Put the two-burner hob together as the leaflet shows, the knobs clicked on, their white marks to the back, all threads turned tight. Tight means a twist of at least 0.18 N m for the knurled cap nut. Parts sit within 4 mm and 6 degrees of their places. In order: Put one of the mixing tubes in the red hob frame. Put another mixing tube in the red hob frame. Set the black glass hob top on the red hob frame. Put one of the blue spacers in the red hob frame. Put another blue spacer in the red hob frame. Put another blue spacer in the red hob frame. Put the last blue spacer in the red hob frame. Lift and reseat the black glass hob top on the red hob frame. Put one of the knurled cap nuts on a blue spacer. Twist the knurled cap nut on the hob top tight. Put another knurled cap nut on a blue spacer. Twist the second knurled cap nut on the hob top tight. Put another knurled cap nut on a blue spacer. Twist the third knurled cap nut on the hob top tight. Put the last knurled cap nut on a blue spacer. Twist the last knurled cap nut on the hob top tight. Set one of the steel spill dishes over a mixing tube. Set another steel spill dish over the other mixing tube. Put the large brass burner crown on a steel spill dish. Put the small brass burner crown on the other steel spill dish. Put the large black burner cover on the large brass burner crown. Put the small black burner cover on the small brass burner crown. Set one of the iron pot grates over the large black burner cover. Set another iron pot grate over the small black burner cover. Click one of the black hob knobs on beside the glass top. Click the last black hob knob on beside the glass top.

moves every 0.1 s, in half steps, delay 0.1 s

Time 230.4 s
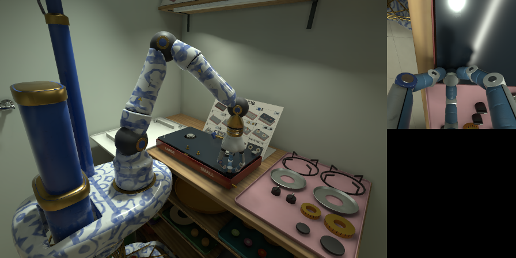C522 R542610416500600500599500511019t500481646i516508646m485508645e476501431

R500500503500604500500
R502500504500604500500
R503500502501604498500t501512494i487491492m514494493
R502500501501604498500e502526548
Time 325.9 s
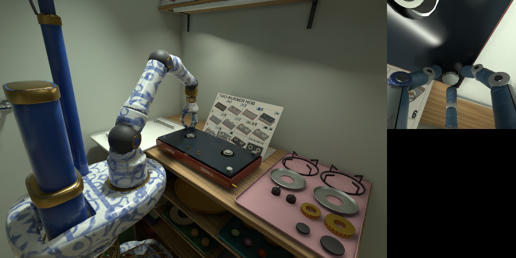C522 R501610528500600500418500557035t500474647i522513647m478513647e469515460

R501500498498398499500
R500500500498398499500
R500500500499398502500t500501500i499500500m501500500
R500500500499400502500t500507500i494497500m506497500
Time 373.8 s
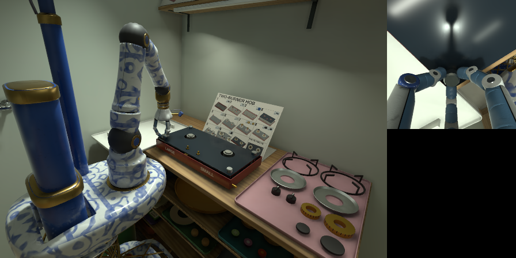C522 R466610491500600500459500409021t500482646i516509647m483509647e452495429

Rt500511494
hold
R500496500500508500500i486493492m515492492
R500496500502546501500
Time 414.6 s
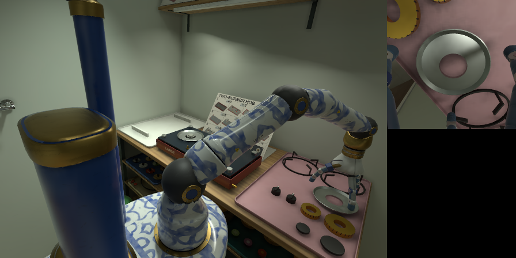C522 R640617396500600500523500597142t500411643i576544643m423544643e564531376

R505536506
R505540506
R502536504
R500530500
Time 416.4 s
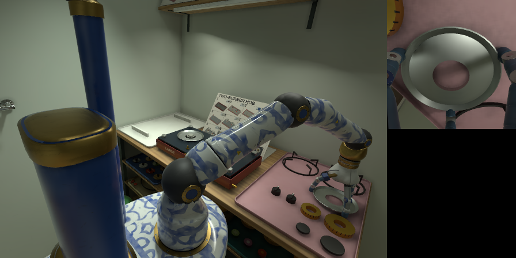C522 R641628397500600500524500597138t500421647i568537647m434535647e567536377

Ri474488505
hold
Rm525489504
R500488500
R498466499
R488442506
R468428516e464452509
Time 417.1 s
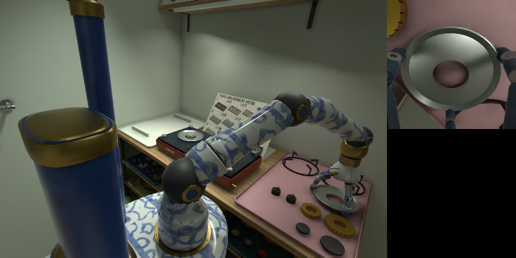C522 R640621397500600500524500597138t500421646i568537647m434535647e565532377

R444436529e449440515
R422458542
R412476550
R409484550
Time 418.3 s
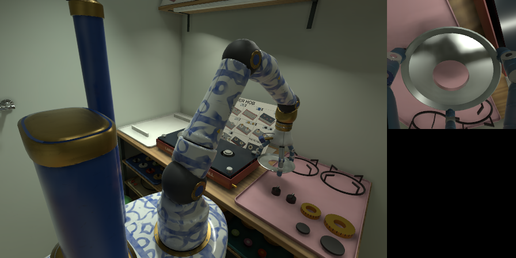C522 R586605427501600500524500597138t500421646i568537647m434535647e527503382

R408486552
R411486551
R409486550
R408486552
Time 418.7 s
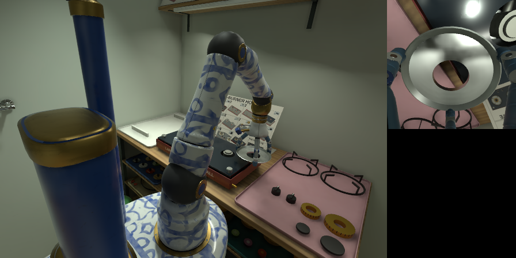C522 R565602438501600499524500597138t500421646i568537647m434535647e518501382

R409488550
R413490548502500501500
R432500539
R458514524
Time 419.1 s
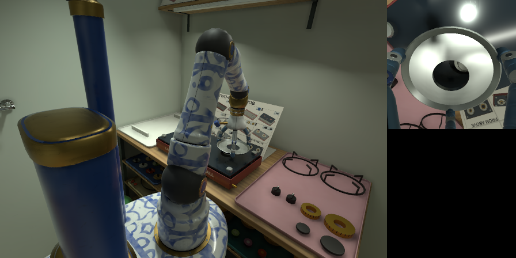C522 R544600450501600499524500597138t500421646i568537647m434535647e512500384

R482518511
R493508503
hold
R500498500502498501500
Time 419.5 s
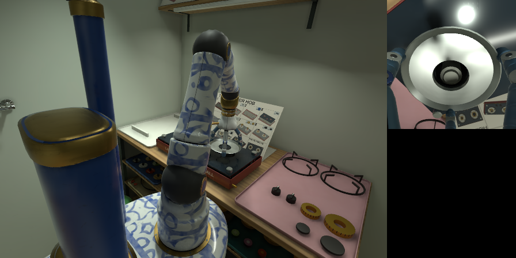C522 R541603451501600499524500597138t500421646i568537647m434535647e512501385

hold
hold
R515508503498500499500
R527516507
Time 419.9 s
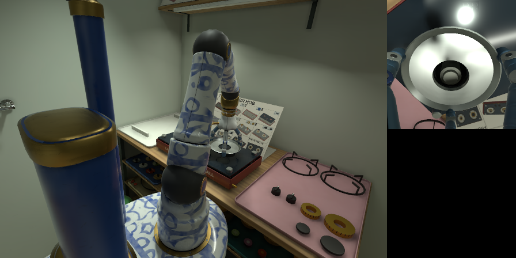C522 R543603452501600500523500597138t500421646i568537647m434535647e513501386

R524520508498500499500
R515518506498500499500
R508520503
R503518502
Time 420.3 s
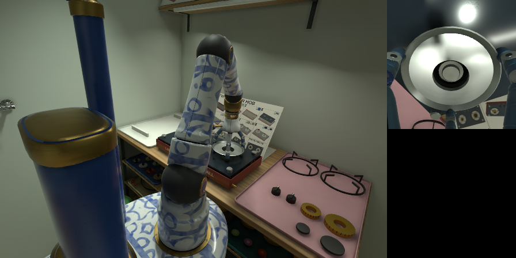C522 R546607453501600498523501597138t500421646i568537647m434535647e515504390

R500510500
hold
R498500499i474490505m526491504
hold
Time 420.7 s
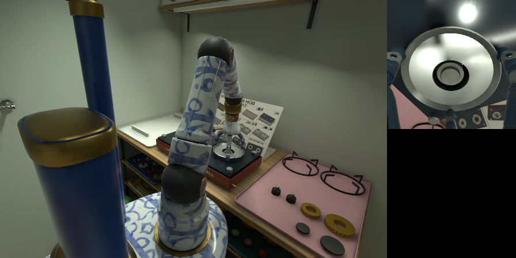C522 R547610453501600498523501597138t500421646i568537647m434535647e515504391

hold
hold
R500502500
R500504500
R500508500
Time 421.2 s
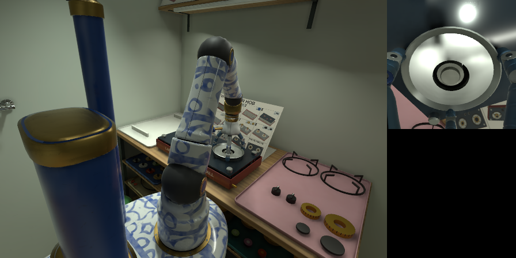C522 R546610453501600498523501597138t500421647i568538647m434536647e516504391

R500508500
R500498500
R500498500
hold
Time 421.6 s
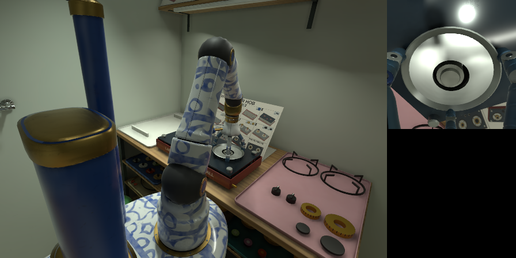C522 R546610453501600499523501597138t500421647i568538647m434536647e516504391

hold
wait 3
R500498497t500508503i479493505m521494504
Rt500505501i483495504m517496503
Rt500502501i486496504m514497503
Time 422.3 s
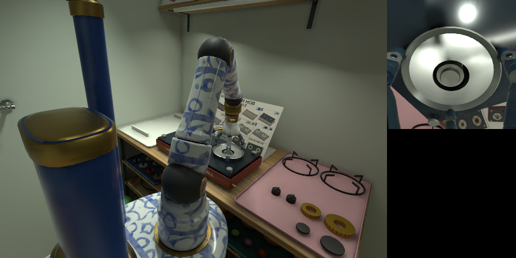C522 R546610453501600499523501597139t500421647i568538647m434536647e516504391

Rt500501500i488497503m512498503
R500500500t499500500i489498503m511499503
Rt500499500i490498503m510499502
Ri493499502m507499502
R500500500i498500501m503500501
Ri501500500m499500500
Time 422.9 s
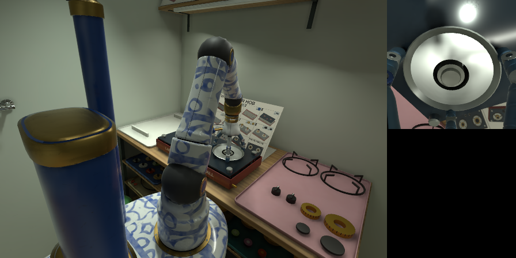C522 R546610453501600498523501597142t500418646i569539646m433537647e516504391

Rt500499500i501501500m499500500
Ri501501500m498501500
Rt500498500i502501500m498501500
Rt500495498i505503498m495504498
Rt500496498i505504497m495504498
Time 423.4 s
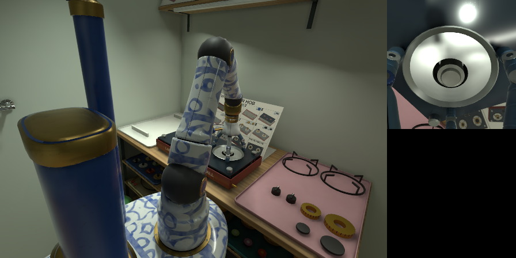C522 R546610453501600498523501597142t500416646i572540646m430539647e516504391

Rt500498499i503503498m496504498
hold
Rt500501500
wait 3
R500478500i499500500
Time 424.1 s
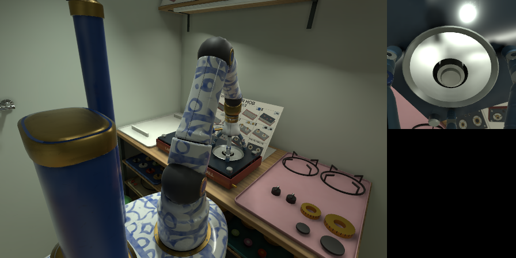C522 R546610453501600498523501597142t500415645i575543644m426542645e516504391

R500456500
R498454499
R500462500
R500478500
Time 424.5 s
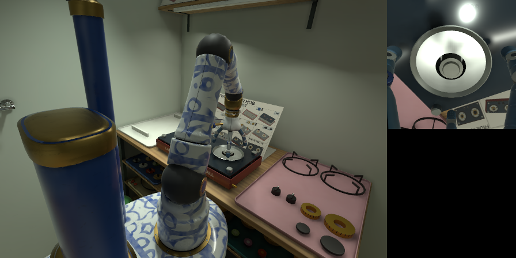C522 R546602453501600499523501597142t500414644i574543644m426542645e514502387

hold
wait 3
Rt500501501i499500501
Rt500502502i498499502m502499501
Rt500503502
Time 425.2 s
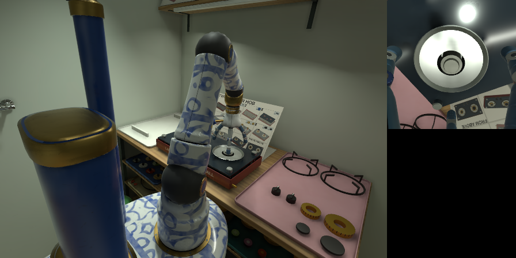C522 R546600453501600498523501597142t500415645i574543645m426542645e514502387

Ri498498502m503499502
Rm502499501
Rt500501500
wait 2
R504480495t500506500i495497500m505497500
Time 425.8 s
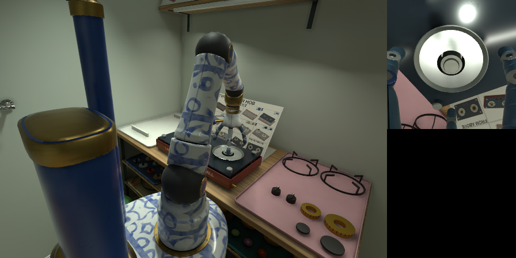C522 R546600453501600498523501597142t500418647i571541647m429541647e514502387

R512462487t500511500i490495500m510494500
R534476460500496500500t500512500i490495500m510494500
R556500437499492502500t500509500i491495500m510494500
R566510427499492502500t500507500i491495500m510494500
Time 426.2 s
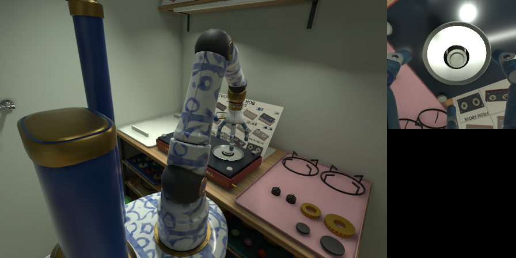C522 R553596445501600499520501598122t500431647i560535647m441534647e515499381

R568512423498492499500t500505500i491495500m510494500
R565514424498492499500t500505500i491495500m509495500
R565516424500492500500t500506500i492495500m504498500
R568516423500492500500t500507500i497498500m504498500
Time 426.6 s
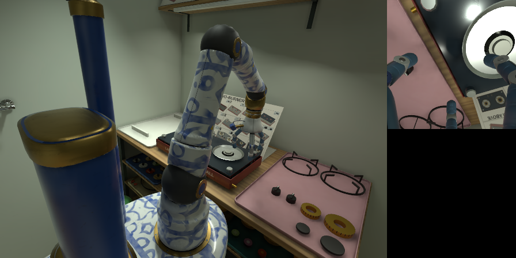C522 R567599430501600499514501599103t500437647i551530647m451528647e518498376

R566514422498492499500t500508500i497498500m502499500
R566514422497492500500t500499500i496498500m506497500
R567514425500492500500t500498500i499499500m501500500
R567514425500492500500t500502500
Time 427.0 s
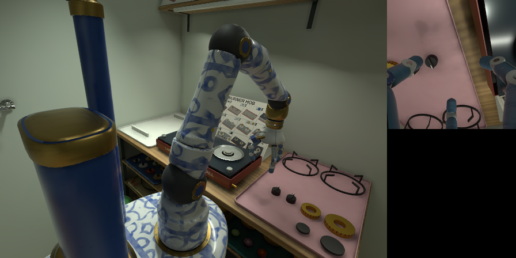C522 R582602413500600499508501600093t500442647i546527647m455526647e524499372

R566514422498492499500t500505500i496498500m503498500
R565514424498490499500t500503500i500500499m499500500
R565514424498490499500t500502500i498499500m502499500
R568514423500492500500i502501500m498501500
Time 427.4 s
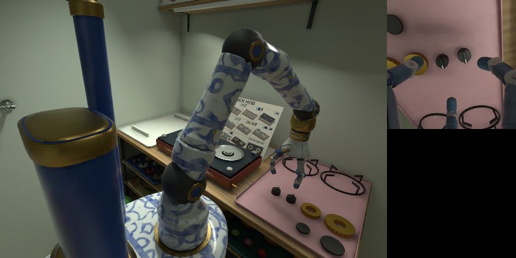C522 R597606396500600499500501600089t500445647i545526647m455526647e532502370

R568514423500492500500m498501500
R567516425498492499500
R565516424498492499500
R563516427500492500500
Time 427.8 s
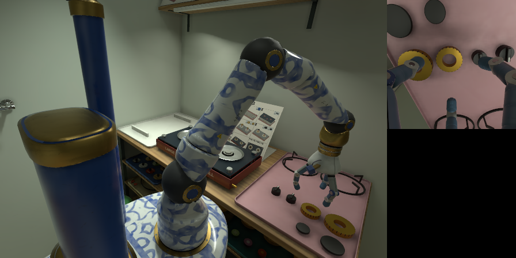C522 R614610377499600500493500600091t500446647i546527647m454527647e543507366

R558518434500492500500
R539524457
R519526477500498497500
R507516493
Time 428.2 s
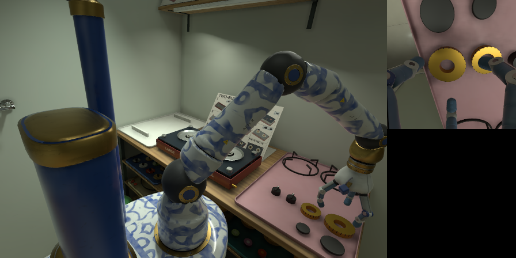C522 R623614367499600500489500599091t500446647i546527647m454527647e551512362

R501504498
hold
hold
R505518504
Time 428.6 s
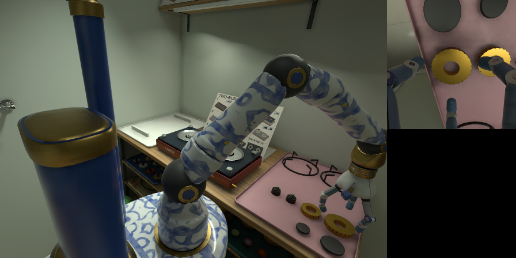C522 R623615366500600500489500599091t500446647i546527647m454527647e552512362

R508538506
R506544505
R503538502
R502530501
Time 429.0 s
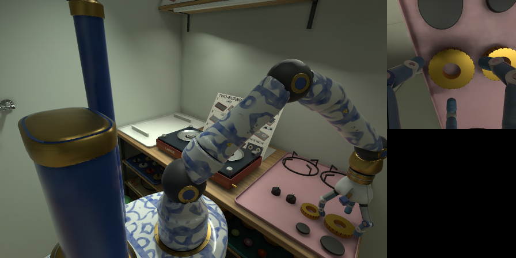C522 R624624367500600500489500599091t500446647i546527647m454527647e556516363

R501522498
hold
hold
hold
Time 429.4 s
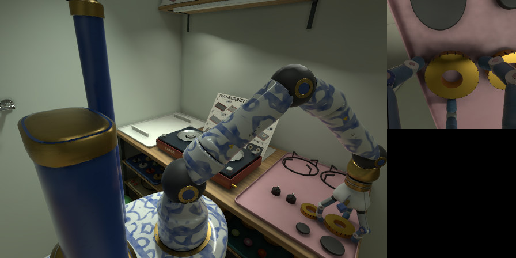C522 R624627367500600500489500599091t500446647i546526647m454527647e557518363

Rt500505500i495498500m505497500
Rt500511500i491495500m509494500
Rt500511500i490494500m510494500
R500500500t500502499i497498499m503498499
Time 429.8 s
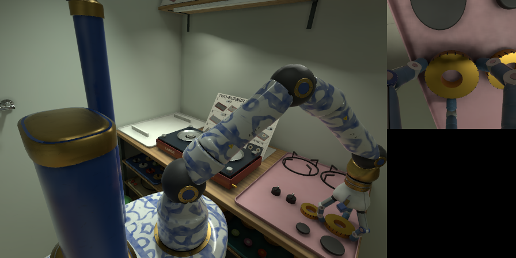C522 R624627367500600500489500599077t500454647i541524647m460523647e557518363

Rt500506498i491495498m507496498
Rt500511498i485491497m514492497
Rt500513498i483490496m516491497
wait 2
R500474500
R496448505
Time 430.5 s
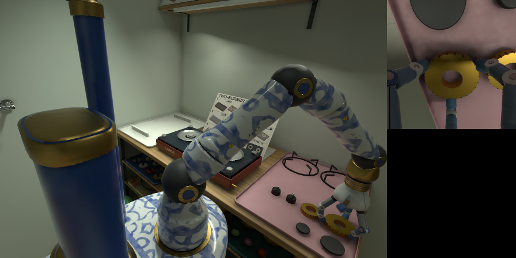C522 R625625367500600500489500599074t500454646i540523646m462522646e556517363

R481432519500502500500
R467428538500504500500
R450448558500506500500
R437470573500508500500
